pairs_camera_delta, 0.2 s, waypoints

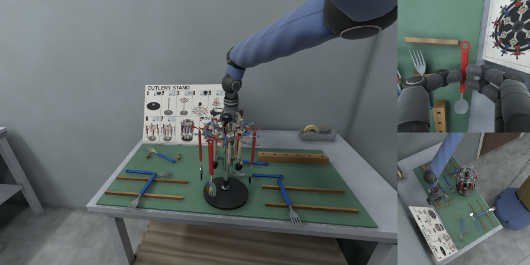R 141 40 912, 6 86 50, 15 -50 85, 6, tips 0 -15 159, 15 13 160, -15 13 160. Base. Camera 504, -5 -89 -44

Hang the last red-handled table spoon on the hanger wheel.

position x=+14 y=-5 z=-12 rotation rx=+2.3 ry=+1.1 rz=+2.1 grip=-6 thumb thumb_x=+0 thumb_y=+6 thumb_z=-3 index index_x=+0 index_y=-5 index_z=-2 middle middle_x=+0 middle_y=-4 middle_z=-2 | base forward=+0 left=+0 turn_left=+0.0
